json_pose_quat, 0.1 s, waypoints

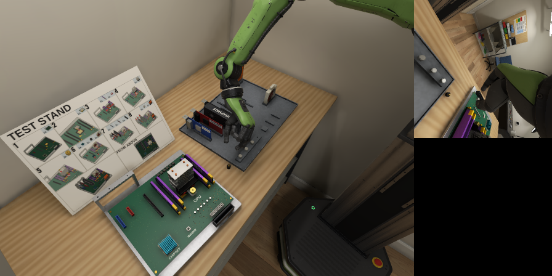R 370 -453 140, 57 10 -82, -18 98 -1, 14, tips 15 27 124, 15 68 125, 7 43 74, -10 40 66. Base. Camera 724 -155 730, -40 -48 -78, -76 65 0
{"arm": {"position": [0.370, -0.453, 0.140], "rotation": [0.300, -0.089, 0.949, 0.023], "gripper": 0.014, "thumb": [0.015, 0.027, 0.124], "index": [0.015, 0.068, 0.125], "middle": [0.007, 0.043, 0.074], "ring": [-0.010, 0.040, 0.066]}, "base": [0.000, 0.000, 0.000]}

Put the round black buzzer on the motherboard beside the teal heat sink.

{"arm": {"position": [0.370, -0.453, 0.092], "rotation": [0.299, -0.087, 0.950, 0.028], "thumb": [0.015, 0.026, 0.124], "index": [0.015, 0.068, 0.126], "middle": [0.006, 0.043, 0.074]}}
